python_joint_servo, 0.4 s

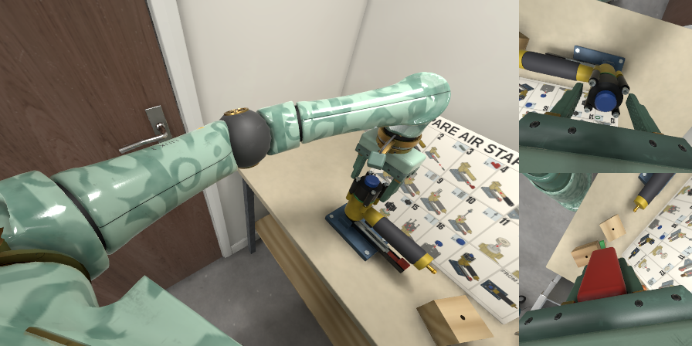R joints 112 67 -91 124 -119 122 -96, 377 -297 288, -1 0 -100, 93 36 -1, 42. L joints 83 -3 -70 59 111 -124 72, 543 -26 180, 0 0 -100, 48 88 0, 72. Torso joints 353. Base. Camera 131 38 569, 60 33 -73, 49 -87 0
right.servo_j([1.951, 1.178, -1.588, 2.160, -2.076, 2.124, -1.678])
right.gripper.move(0.042)
left.servo_j([1.441, -0.048, -1.216, 1.022, 1.930, -2.167, 1.250])
left.gripper.move(0.072)
torso.move(0.353)
base.move(0.000, 0.000, 0.000)

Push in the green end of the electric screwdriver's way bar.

right.servo_j([1.961, 0.849, -1.550, 1.918, -2.049, 2.137, -1.551])
right.gripper.move(0.032)
left.servo_j([1.505, 0.071, -1.169, 1.202, 2.034, -2.141, 1.292])
left.gripper.move(0.039)
